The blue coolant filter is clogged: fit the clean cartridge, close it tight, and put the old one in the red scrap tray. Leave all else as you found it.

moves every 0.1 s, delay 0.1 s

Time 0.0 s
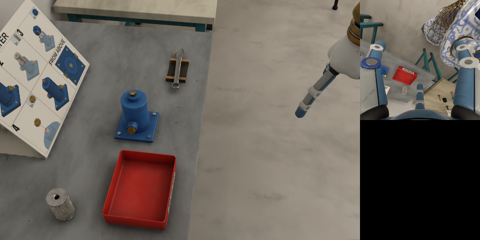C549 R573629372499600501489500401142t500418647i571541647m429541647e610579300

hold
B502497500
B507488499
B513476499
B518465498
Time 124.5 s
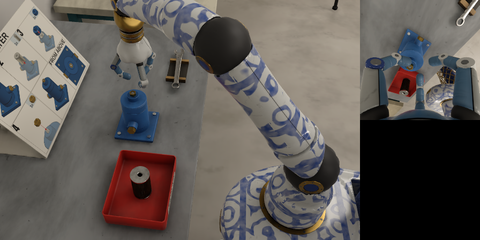C549 R467675437500600500599500488040t500472633i524514633m476514633e514596372

R528504557500498500500
R528505558
R527505558501499500500
R526505558501498500500
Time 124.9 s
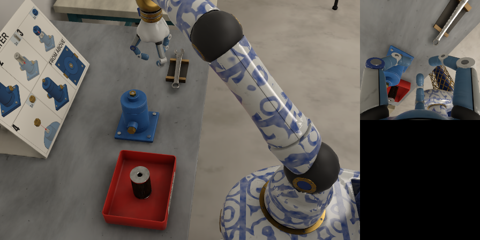C549 R479677462501600499600499490040t500472633i524514633m476514633e514604389

R526510557501498500500
R525518554501498500500
R519531543
R514542531
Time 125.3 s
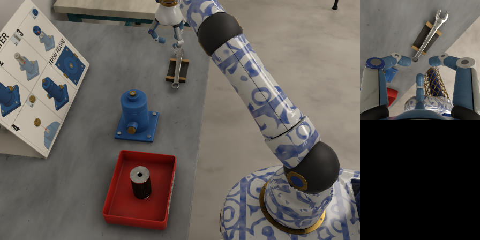C549 R491682487501600500600499493040t500472633i524514633m476514633e519620411

R507543518501499501500
R502537508
R500526502
R499516500
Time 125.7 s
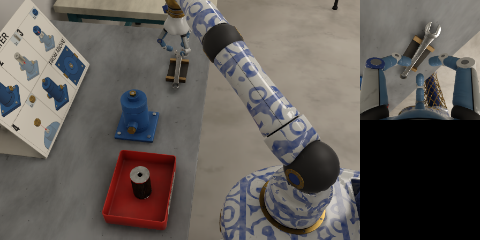C549 R495700496500600500600500494040t500472633i524514633m476514633e522632419

R499507499
R499502500500500500500
hold
hold
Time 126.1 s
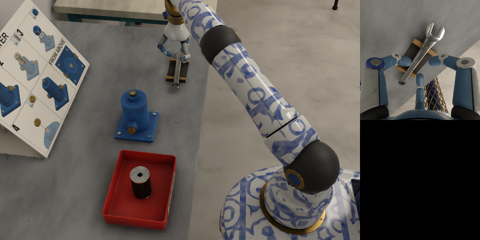C549 R495704496500600500600500494040t500472633i524514633m476514633e521633419

R500502497500500499500
R500505493500500498500
R500509490500501496500
R501513489500501495500
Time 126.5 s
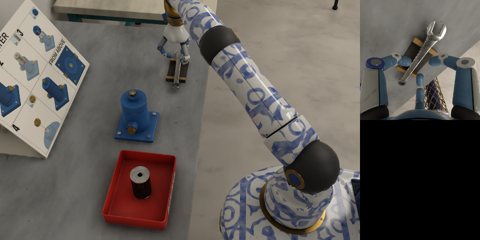C549 R495705495501600500600499494040t500472633i524514633m476514633e520633418

R500516493
R500515497
R500513499
R500509499
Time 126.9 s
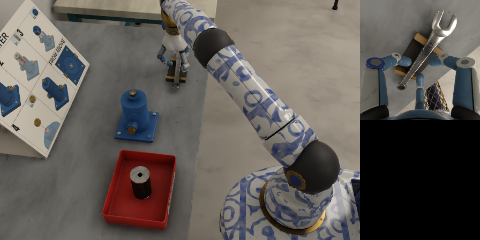C549 R495712492506600500600494493040t500472633i524514633m476514633e517633415

R500505500
hold
hold
Rt500504500i497498500m502499500
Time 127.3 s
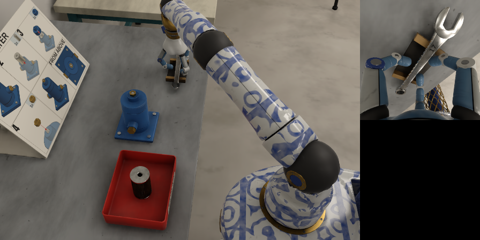C549 R495715491506600500600494493040t500472633i524514633m476514633e516634416

Rt500506500i495497500m504497500
hold
Rt500504500i495497500m504497500
Ri495497500m505498500
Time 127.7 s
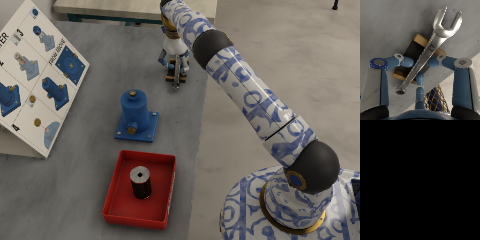C549 R495715491506600500600494493031t500477633i521512633m479512633e516634416

Rt500502500i495497500m505498500
Rt500500499i495497500m505498500
Rt500498500i495497499m504497500
Ri499499499m504497500
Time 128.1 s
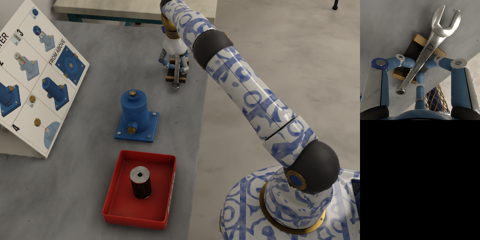C549 R495715491506600500600494493023t500479633i516510634m483510633e516634416

Rm505497499
Rm505497500
Rm505497500
Rm504496500
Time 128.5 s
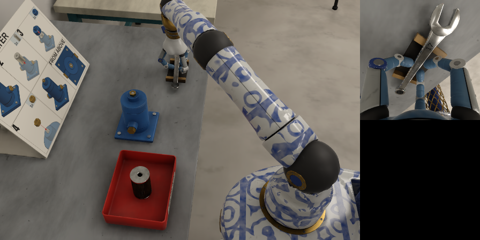C549 R495715491506600500600494493020t500477633i514509633m488508633e516634416

Rm505496499
Rm505496499
Rt500503499i499499499m502498498
Rt500506498i496497498m503496496
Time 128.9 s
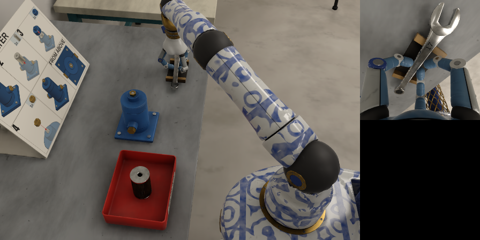C549 R495715491506600500600494493018t500476633i515509633m492506634e516634416

Rt500507497i495497497
Rm504495496
hold
Rt500505498
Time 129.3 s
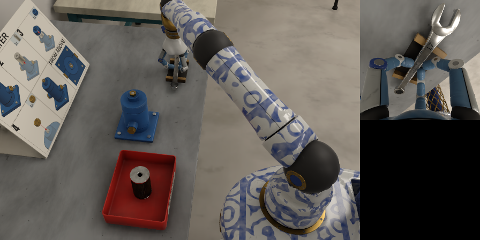C549 R495715491506600500600494493014t500478633i512508631m493507632e516634416

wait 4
R500501500
hold
hold
R500497500
R500493500
R500489500
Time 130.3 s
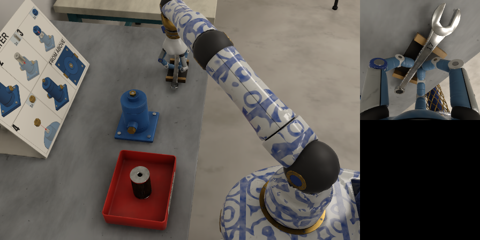C549 R495714491506600500600494493013t500478633i511508631m494506632e516634416

R500486500
R500486500
R501488500
hold
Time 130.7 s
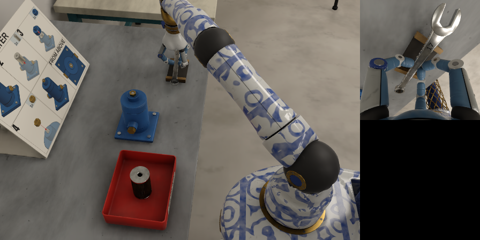C549 R495709492506600500600494493013t500478633i511508631m494506632e517631415

R500498500
hold
hold
R499496499500495499500
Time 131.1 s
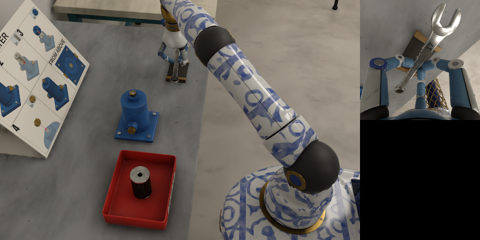C549 R495708492506600500600494493013t500478633i511508631m494506632e517631415

R498491498499489499500
R496484496498481500500
R495478494497472500500
R493473492497464500500
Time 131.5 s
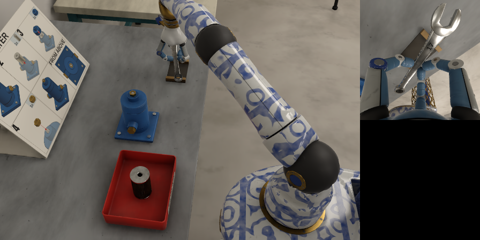C549 R494704491507600500599493511013t500478633i511508631m494506632e518629414

R492468491497459500500
R491467491496457500500
R491467491496456500500
R490470490496456500500
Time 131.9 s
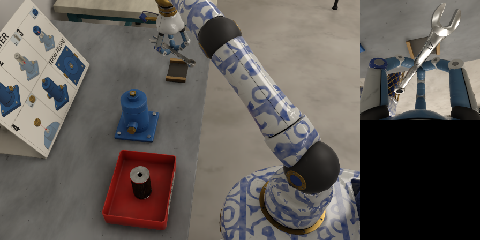C549 R491690487506600500575495566013t500478633i511508631m494506632e519623412

R488472488496456500500
R486477486496456501500
R484481484497456502500
R482485481498456502500
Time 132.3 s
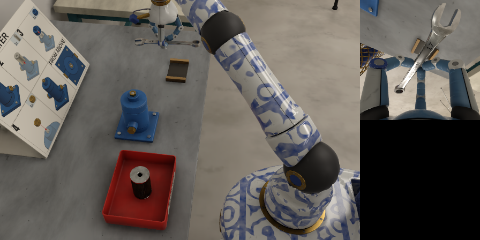C549 R484677481504600500507500600013t500478633i511508631m494506632e520618409

R480489479498456503500
R478493477498456503500
R476495476499455504500
R475497475500455504500
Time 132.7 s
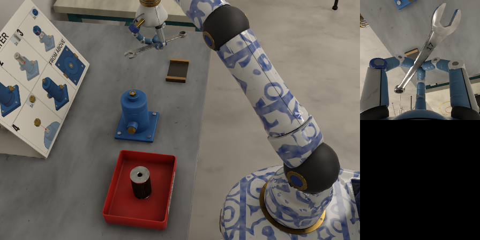C549 R476673473500600501450500586013t500478633i511508631m494506632e520610404

R475498475501457504500
R476499475502459504500
R478500477502462504500
R485508482502472503500
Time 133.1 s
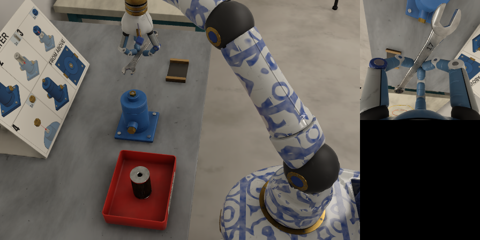C549 R465672461493600501407493536013t500478633i511508631m494506632e521604398

R492516488501484502500
R497516493500493501500
R500512497500498500500
R501506499
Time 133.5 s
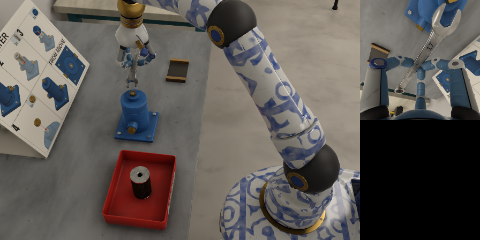C549 R460679455489599501401489507013t500478633i511508631m494506632e522602396

hold
hold
hold
R500502499
R501505497501500501500
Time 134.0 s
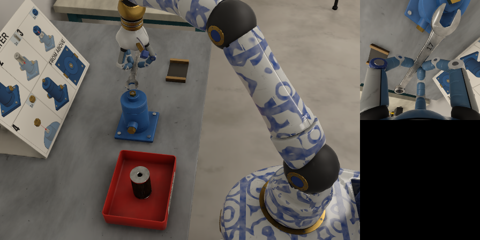C549 R460680455489599501401489507013t500478633i511508631m494506632e522602396

R501505495
R502504493501500500500
R501502494
R501499495
